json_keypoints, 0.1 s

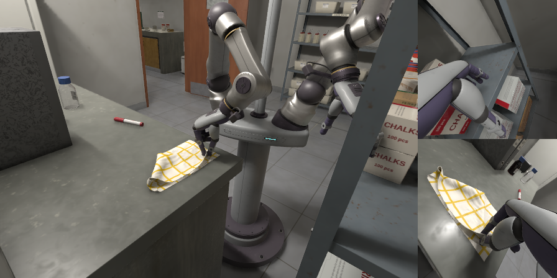R 491 -111 875, 0 2 -100, 0 -100 -2, 0, tips 17 41 138, 23 56 138, 6 34 91, -11 28 71. L 500 252 989, 0 0 -100, -85 -52 0, 106, tips 17 12 136, 28 -115 137, 6 -116 138, -18 -116 134. Camera 1105 83 1272, -84 -26 -48, -31 95 3
{"right": {"points": [491.1, -114.1, 994.8, 490.8, -101.3, 875.1, 490.8, -121.3, 874.6], "thumb": [17.1, 40.9, 138.1], "index": [22.8, 56.0, 138.4], "middle": [5.5, 34.3, 90.8], "ring": [-11.0, 28.0, 70.5]}, "left": {"points": [499.8, 251.6, 1109.2, 446.4, 218.7, 989.2, 553.5, 284.4, 989.3], "thumb": [16.5, 12.1, 135.8], "index": [28.4, -114.9, 137.3], "middle": [5.5, -115.6, 137.8], "ring": [-17.6, -116.0, 133.8]}}

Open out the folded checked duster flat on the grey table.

{"right": {"points": [492.0, -114.7, 995.8, 491.6, -101.9, 876.1, 491.7, -121.9, 875.6], "thumb": [18.1, 60.3, 131.3], "index": [21.8, 39.7, 131.3], "middle": [5.5, 33.1, 85.5], "ring": [-10.9, 28.3, 69.8]}, "left": {"points": [499.7, 251.7, 1109.3, 446.3, 218.7, 989.2, 553.4, 284.4, 989.3]}}
